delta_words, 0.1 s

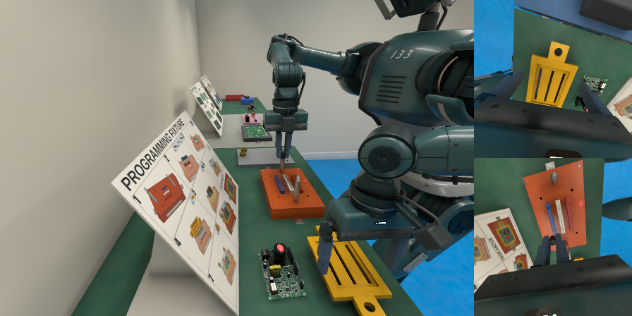R 124 250 590, 0 100 1, 100 0 4, 12. L 201 328 282, 0 100 0, -100 0 -6, 110. Base. Camera 400, -1 41 91, 100 2 0

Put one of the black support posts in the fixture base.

R left 11 down 32 near 35 tipaway 0 close 12 L right 0 tipaway 0
